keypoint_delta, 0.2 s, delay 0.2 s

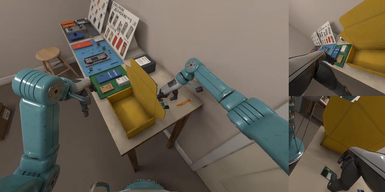R 117 544 398, -1 100 -4, -99 -1 -13, 23, tips 16 20 107, 17 73 107, 7 44 74. L -212 400 293, 0 100 0, 0 0 -100, 96, tips 15 12 123, 21 -106 124, 4 -106 125. Base. Head 0 52. Camera 587, 0 78 62, 100 0 0

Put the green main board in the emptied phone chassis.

R500508501498500503507501501t500500500i500500500m499500500 L500500500501500499501500499 B500500500 E501499
